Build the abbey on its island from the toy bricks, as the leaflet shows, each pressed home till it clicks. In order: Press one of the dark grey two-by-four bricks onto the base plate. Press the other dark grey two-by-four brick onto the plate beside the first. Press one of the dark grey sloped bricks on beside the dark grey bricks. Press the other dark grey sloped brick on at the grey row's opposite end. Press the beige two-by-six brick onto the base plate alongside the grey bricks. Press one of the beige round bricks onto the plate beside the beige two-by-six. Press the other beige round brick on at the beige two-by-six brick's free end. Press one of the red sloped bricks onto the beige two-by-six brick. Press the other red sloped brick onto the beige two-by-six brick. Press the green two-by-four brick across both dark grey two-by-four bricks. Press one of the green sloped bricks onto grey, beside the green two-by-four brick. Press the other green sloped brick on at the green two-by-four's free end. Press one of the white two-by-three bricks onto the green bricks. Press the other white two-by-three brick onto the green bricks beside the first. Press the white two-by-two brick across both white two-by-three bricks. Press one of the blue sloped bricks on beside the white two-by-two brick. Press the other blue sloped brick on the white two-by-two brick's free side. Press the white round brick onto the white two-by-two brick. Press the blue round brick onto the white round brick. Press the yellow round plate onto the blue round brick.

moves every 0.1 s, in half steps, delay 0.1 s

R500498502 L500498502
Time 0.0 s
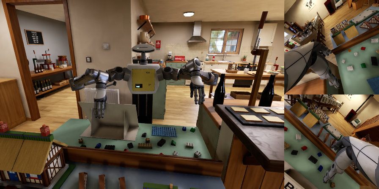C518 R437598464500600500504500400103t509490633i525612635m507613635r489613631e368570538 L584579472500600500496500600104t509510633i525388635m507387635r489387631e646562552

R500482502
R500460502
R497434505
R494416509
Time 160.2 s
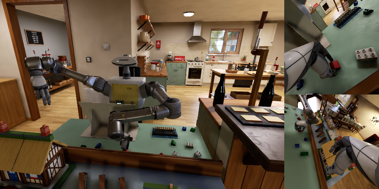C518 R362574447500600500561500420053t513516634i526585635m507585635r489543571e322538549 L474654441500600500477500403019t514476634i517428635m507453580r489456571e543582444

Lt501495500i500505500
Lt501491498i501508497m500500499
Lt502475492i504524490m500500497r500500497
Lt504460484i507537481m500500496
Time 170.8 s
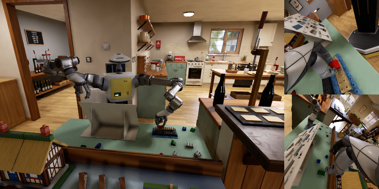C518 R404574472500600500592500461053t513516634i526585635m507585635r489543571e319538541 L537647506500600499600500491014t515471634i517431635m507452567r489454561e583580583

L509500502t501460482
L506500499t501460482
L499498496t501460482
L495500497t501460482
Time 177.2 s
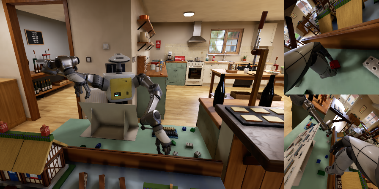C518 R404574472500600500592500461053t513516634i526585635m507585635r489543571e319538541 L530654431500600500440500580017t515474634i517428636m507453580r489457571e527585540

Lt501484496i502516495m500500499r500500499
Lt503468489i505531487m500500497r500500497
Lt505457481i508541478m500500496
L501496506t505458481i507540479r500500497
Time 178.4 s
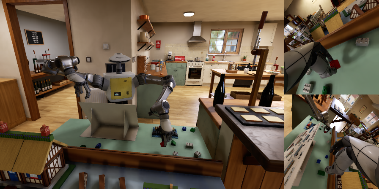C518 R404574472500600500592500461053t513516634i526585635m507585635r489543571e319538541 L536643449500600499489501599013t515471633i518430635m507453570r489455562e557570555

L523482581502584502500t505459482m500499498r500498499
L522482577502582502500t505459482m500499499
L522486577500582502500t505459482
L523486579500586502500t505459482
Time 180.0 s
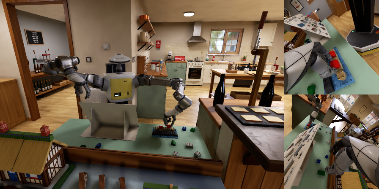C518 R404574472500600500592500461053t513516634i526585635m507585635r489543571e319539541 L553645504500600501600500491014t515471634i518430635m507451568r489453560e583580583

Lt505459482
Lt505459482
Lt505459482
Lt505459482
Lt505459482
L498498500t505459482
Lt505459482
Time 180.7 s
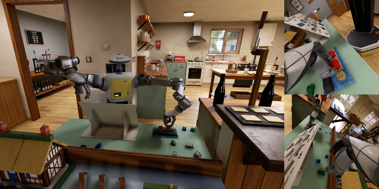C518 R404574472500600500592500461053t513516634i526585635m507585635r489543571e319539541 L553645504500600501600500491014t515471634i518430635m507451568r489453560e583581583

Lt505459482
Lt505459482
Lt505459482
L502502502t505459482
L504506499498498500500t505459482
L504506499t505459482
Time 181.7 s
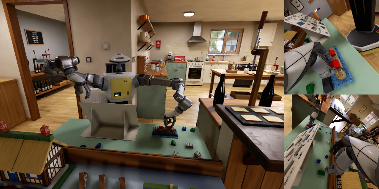C518 R404574472500600500592500461053t513516634i526585635m507585635r489543571e319538541 L553647504500600500600500492014t515471634i518430635m507451568r489453560e583581583

L499500506t505459482
L504500507t505459482
L507500505t505459482
L506500501t505459482i507542478
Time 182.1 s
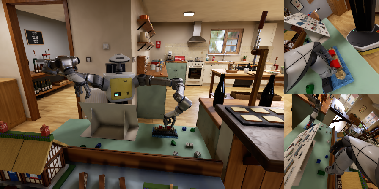C518 R404574472500600500592500461053t513516634i526585635m507585635r489543571e319538541 L553647504500600500600500492014t515471634i518430635m507451568r489453560e583581583

L503500495t505459482
L497500495t505459482
L494500499t505459482
L493502504t506459482
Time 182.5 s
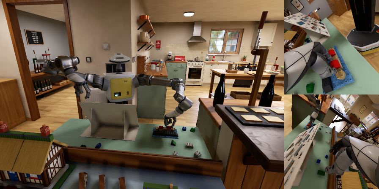C518 R404574472500600500592500461053t513516634i526585635m507585635r489543571e319538541 L554647503500600500600500491014t515471634i517430635m507451568r489453560e582581582

L497508507t506459482
L501514506t506459482
L503520504t506459482
L503520504t506459482
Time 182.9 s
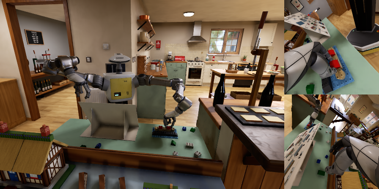C518 R404574472500600500592500461053t513516634i526585635m507585635r489543571e319538541 L553648504500600500600500491014t515471634i517430635m507451568r489453560e583581583

Lt506459482
Lt506459482
Lt505459481i508541478
Lt505459481
Rt500499501i500501501 Lt505459482i508541479
Rt499495502i498507502m499490497 Lt505459482
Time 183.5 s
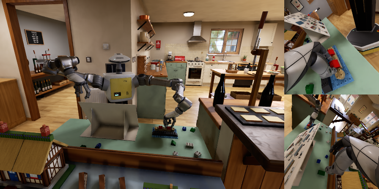C518 R404574472500600500592500461053t513516634i526586635m507585635r489543571e319538541 L553648504500600499600500491014t515470633i516430635m507451568r489453560e582582582

Rt498486501i495516501m498473481 Lt505459482
Rt497479499i494520499m499465461 Lt505459482
Rt497480498i494519498m501474456 Lt505459482
Rt498487498i495511498m502489467 Lt505459482
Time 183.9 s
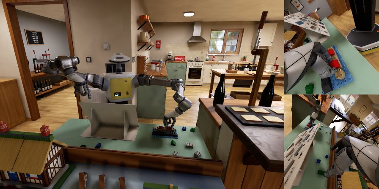C518 R404574472500600500592500461063t510499635i520604636m505552605r489543571e319538541 L553648504500600500600500491013t515470633i516430635m507451568r489453560e582582582

Lt505459482
Rm500499494 Lt505459482
Rm500500498 Lt505459482
R502502500t501504500i500493501 L501514504t502476492i504525491
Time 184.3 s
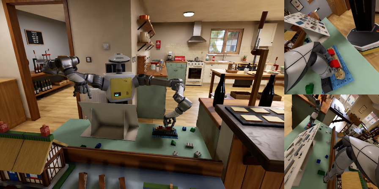C518 R404574472500600500592500461073t509490633i517612634m507547581r489543571e319538541 L553648504500600500600500491013t515470633i516430635m507451568r489453560e582582582

R501512496t501507501i500490501 L501506504t500498500i500503500
R502528489500498500500t502510501i500488501 L503500504t500501500i500499500
R500548482t502510500i500489500 L503498504
R499568474498496500500t502510500i500489500 L500492502i500500499
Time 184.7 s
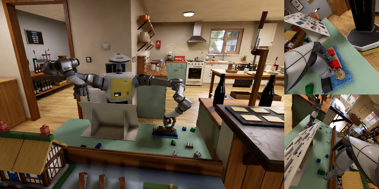C518 R404578470500600500592500462058t510499634i517600636m507547581r489543571e319539540 L553648504500600500600500491017t515472634i516428635m507451568r489453560e582582582

R495588468498492500500t502510500i500489500 L500488502t500500499i501500500
R494600462500492500500t502510500i500490500 L501478504t499503500i500496500
R493608458500490500500t502510500i500495500e525510462 L501464506498496500500t498508500i500491500m500501505r500502505
R495608458498490500500t500501500i500497500e530510457 L508456521498488500500t498511500i500488500m500501506r500503507e514470526
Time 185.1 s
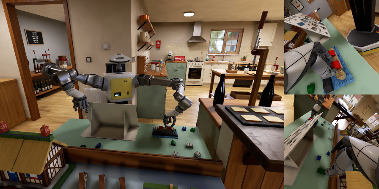C518 R403598462500600501594500466039t512512634i517586636m507547581r489543571e321542536 L553645504500600500600500492020t515474633i516425635m507451568r489453560e583581583

R495610458498490500500t501514499i501484498m500500497r500500498e534518450 L522456548500476500500t499509500m500500506r500503507
R496610460498490500500t500499500i500499500m500500499r500501500e536526448 L537460578500458500500m500500507r500501505
R496610462498490498500t500501500r500500501e538534445 L546470601500442500500m500500506r500500504
R497604466498492498500t499497500r500500501 L550478612500430502500m500501505r500500503
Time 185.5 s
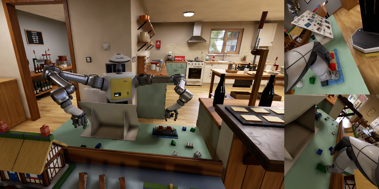C518 R402622453500600501597500474028t513518634i517579635m507547579r489544571e327545526 L559636515501600499599499515035t513484633i517414635m507452577r489456569e589573597

R496594470498494500500m500500501 L553484616500422502500
R497580476498496500500 L552488614500420502500
R499566484 L550492614500422502500
R500550492498498500500 L548492611500430502500
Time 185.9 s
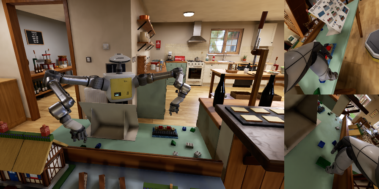C518 R401641447500600500598500478032t513517634i517585636m507547580r489543571e333554517 L570633539501600500575500566035t513485633i517414635m507453580r489456571e594563634

R498532498e513514485 L544492601500442500500
R500518500e510508490 L538494586500456500500
R500506500e507502494 L531496569500470500500
L523496552500482500500
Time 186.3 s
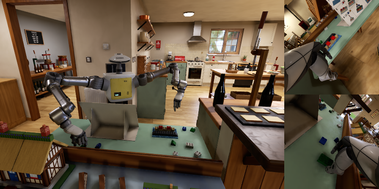C518 R401648446500600500598500479032t513517634i517585636m507547580r489543571e335557514 L579632559500600499544500590035t513485633i517414635m507453580r489456571e588554661

L515496534
L508498521
hold
hold
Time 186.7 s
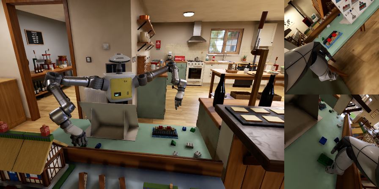C518 R401648446500600500598500479032t513517634i517585636m507547580r489543571e335557514 L582632565500600499539500592035t513485633i517414635m507453580r489456571e584551669

hold
R501506504500502500500t500501500i499498500
R503516505502502498500t501505500i500495500
R503524505502502498500i500495500
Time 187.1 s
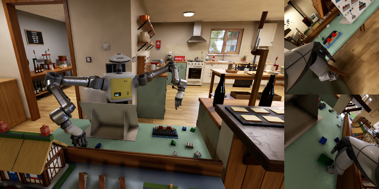C518 R402649446500600500598500478031t513517634i516584636m507547580r489543571e335557514 L582632565500600500539500592035t513485633i517414635m507453580r489456571e583551669

R502526502500502500500i500494500
R500520502t501503500i500494500
R500510502i500494500
R500502502t501503500i500494500
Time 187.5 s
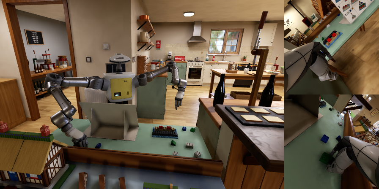C518 R402654446500600501597500477023t514523634i516576636m507547580r489543571e336560513 L582632565500600500539500592035t513485633i517414635m507453580r489456571e584551669

Rt501503501i500494500
Rt501504501i500494500
Rt501504500i500494500
Rt501508498i501492498
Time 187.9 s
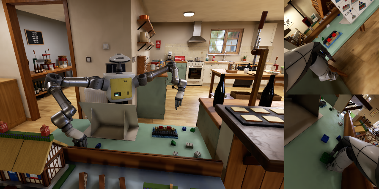C518 R402654446500600500597500477017t514525635i516571636m507547580r489543571e336560513 L582632565500600500539500592035t513485633i517414635m507453580r489456571e584551669

Rt502525493i504476491m500500497r500500497
Rt504539484i507463481
Rt505544481i508459478m500500496r500500497
R498496502t506545480i508459478m500500497r500500497 L498496502
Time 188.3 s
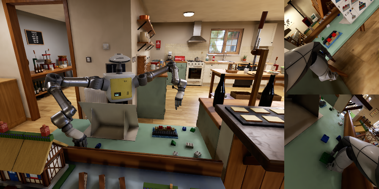C518 R402654446500600500597500477014t515527634i517568635m507547578r489543569e336560513 L582632565500600500539500592035t513485633i517414635m507453580r489456571e584551669

R496486503t505544481m500500497r500500497 L494488499
R495472505t505543481m500500497r500500497 L489476496
R489450515498504500500t505543481m500500497r500501497e484472520 L480456494502500502500
R479428525500508500500t505543481m500500497r500501497e471456537 L469438490
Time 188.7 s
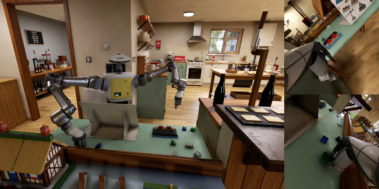C518 R402650447500600500597500477013t515528634i516569635m507547574r489544565e335559514 L581628564500600500539500592035t513485633i517414635m507453580r489456571e583550669

R465406538500514500500t505543481m500500497r500501497e453450559 L458416484500500500500
R455398548500516500500t505543481m500500497r500501497e442458573 L451402482
R452400553500516500500t505543481m500500497e437472581 L451402482
R455410548502514500500t505543481m500501497r500501499e444484575 L457412482
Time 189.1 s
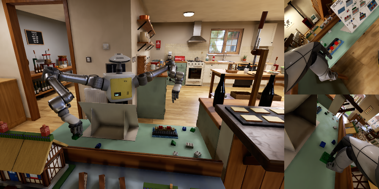C518 R394631455500600499594500467013t515528634i516569635m507547570r489545561e325549526 L572610561500600500539500592035t513485633i517414635m507453580r489456571e582549670

R463428540502510500500t505543481r500501499 L466430485
R472442532502506500500t505543481 L473444489
R480460523t505543481 L480462494
R487474515t505543481 L487476497
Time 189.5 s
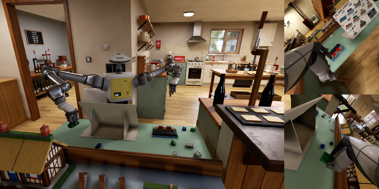C518 R387616463501600499592499461014t515528634i516569635m507548568r489546560e315548541 L565596558500600500539499592035t513485633i517414635m507453580r489456571e583548668

R493488508t505543481 L496488499
Rt505543481
Rt505543481
Rt505543481
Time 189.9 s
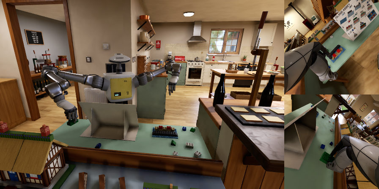C518 R386614464500600500592500461014t515528634i516569635m507548568r489546560e313548543 L564594557500600500539500592035t513485633i517414635m507453580r489456571e584548667

Rt505543481 B501500501
Rt505543481 B507504507
Rt505543481 B519510518
Rt505543480i509458477 B532517531
Rt505543480 B542523541
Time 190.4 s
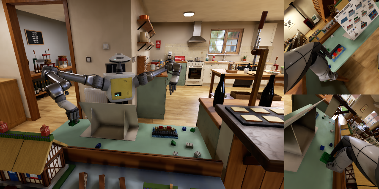C518 R392614461501600500593499463014t515528634i516569635m507548568r489546560e319548537 L567593559501600500537500593035t513485633i517414635m507453580r489456571e586548667

Rt504543481 B549528548
Rt504542481 B552530551
Rt504541482 L499498504 B550528550
Rt504541482 B544525545
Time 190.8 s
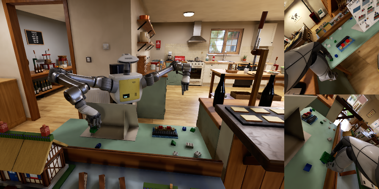C518 R434615442500600500597500476014t515529634i516570635m507548568r489546560e350548508 L596595562500600501524499597035t513485633i517414635m507453580r489456571e598548673

Rt504542482 B536520537
Rt504542482 B524514525
Rt504542482 B511506511
Rt504541482
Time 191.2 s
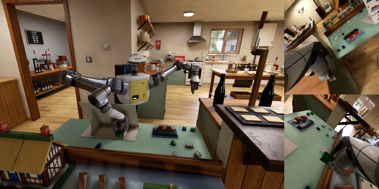C518 R470615432500600500599500487014t515529634i516570635m507548568r489546560e378548489 L617595569499600500513500599035t513485633i517414635m507453580r489456571e606548680

Rt504541482
Rt504542482
Rt504542482i509457477
Rt503542482
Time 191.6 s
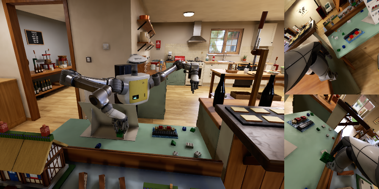C518 R469614432501600500599499487014t515529634i516570635m507548568r489546560e379548489 L616594570500600500513500599035t513485633i517414635m507453580r489456571e606548680

Rt503541482
Rt503541481
Rt503541482
Rt503541482
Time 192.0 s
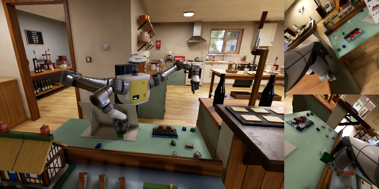C518 R470614432500600500599500487014t515529634i516570635m507548568r489546560e379548488 L617594570500600500513500599035t513485633i517414635m507453580r489456571e606548680

Rt503541482
R503500505500498500500t503541482
R513502514500496500500t503541481
R528504527498488500500t503541481
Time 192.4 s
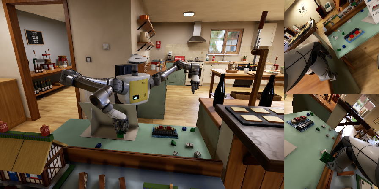C518 R470615432500600500599500488014t515529634i516570635m507548568r489546560e379548488 L617594570500600500513500599035t513485633i517414635m507453580r489456571e606548680

R547510541498478500500t503541482
R567516555500466500500t503541482
R587520572500452500500t503541482
R596522580500440500500t503541481i509456476e585482447
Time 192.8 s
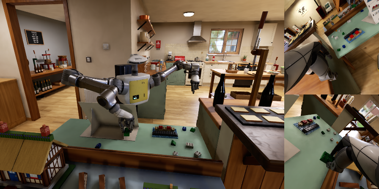C518 R480617440500600499600500503014t515529634i516570635m507548568r489546560e384547484 L617594570500600500513500599035t513485633i517414635m507453580r489456571e606548680

R599524583500432500500t503541481e602486442
R599524583502426500500t503541481e614494441
R599524583502424500500t503541482
R602524585502422500500t502541482
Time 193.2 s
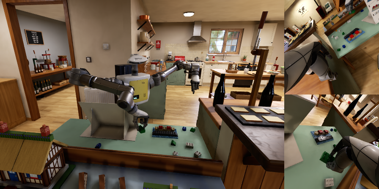C518 R501622457499600499587501549013t515529634i517570635m507548568r489546560e404544473 L617594570500600500513500599035t513485633i517414635m507453580r489456571e606548680

R600526585502422500500t502541482e644522456
R599528583502426498500t502541482e650526466
R599530583500432498500t502541482e651532479
R594534578500442500500t502541482e645536490
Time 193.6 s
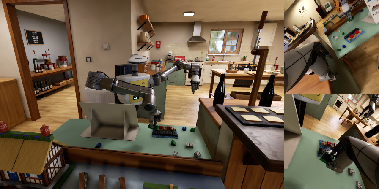C518 R523628474500600500547500588013t515529634i517570635m507548568r489546560e434548463 L617594570500600500513500599035t513485633i517414635m507453580r489456571e606548680

R582540571500454500500t502541482e631540499
R563546556500468498500t502541482e601542503
R538552535500482498500t502541482e564538503
R515548515t502541482e535530501
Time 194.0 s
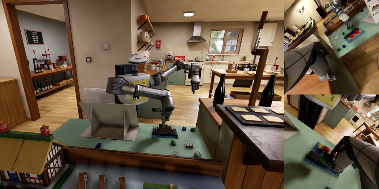C518 R541637489499600500513500599013t515529634i517570635m507548568r489546560e460556462 L617595570500600500513500599035t513485633i517414635m507453580r489456571e606548680

R503536504t502541482e514522499
R498522500t502541482e506516499
Rt502541482
Rt502541482
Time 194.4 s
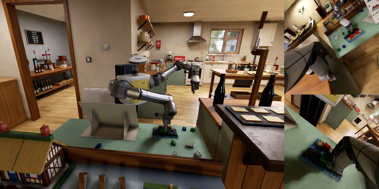C518 R543645491500600500511500599013t515529634i517570635m507548568r489546560e465560462 L617595570500600500513500599035t513485633i517414635m507453580r489456571e606548680

Rt502541482
Rt502541482
Rt502541482
Rt502541482
Rt502541482
R496498499t502541482
Rt502541482
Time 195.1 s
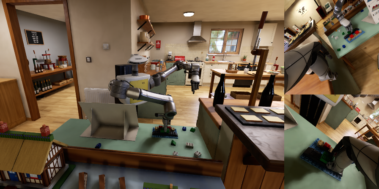C518 R543645490500600500511500599013t515529634i517570635m507548568r489546560e465560462 L617595570500600500513500599035t513485633i517414635m507453580r489456571e606549680

Rt502541482
Rt502541482
Rt501541482
R500504500t501541482
R502510498502502500500t501541482
R502510500t501541482
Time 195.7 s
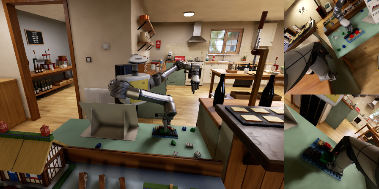C518 R543646490500600500511500599013t515529634i517570635m507548568r489546560e465561462 L617594570500600500513500599035t513485633i517414635m507453580r489456571e606549680

R501504504t501541482
R497502505t501541482
R492500502t501541482
R491500496t501541482
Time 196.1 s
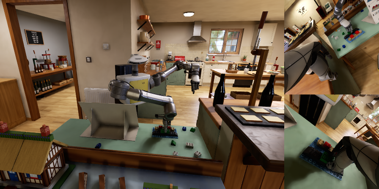C518 R544647491500600500512500599013t515529634i517570635m507548568r489546560e465562462 L617595570500600500513500599035t513485633i517414635m507453580r489456571e606549680

R494502493t501541482
R501502494t501541482
R505500497t501541482
R505502503t501541482
